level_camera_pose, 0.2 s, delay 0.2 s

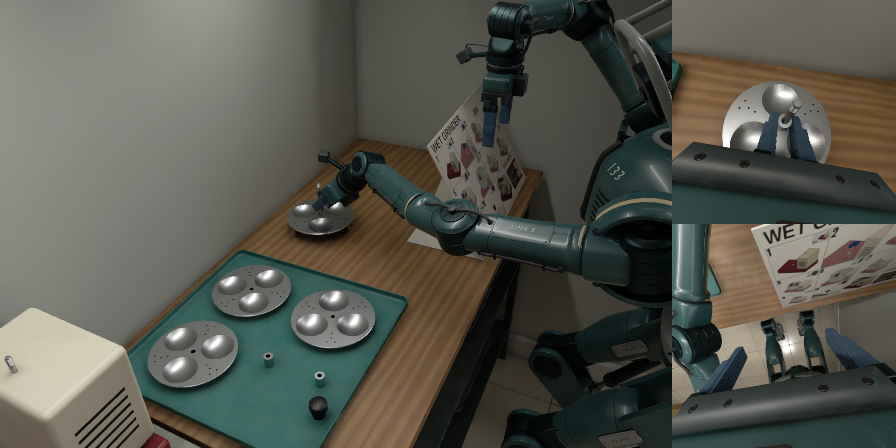R 297 482 1050, 0 100 0, 48 0 88, 110. L -75 739 1215, -57 70 42, 59 0 80, 17. Base. Camera 809, -3 55 83, 100 5 0
R574621513500600500548500588110 L481685554443570542559500580017 B500500500

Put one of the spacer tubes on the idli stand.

L481689554443570542560500580038
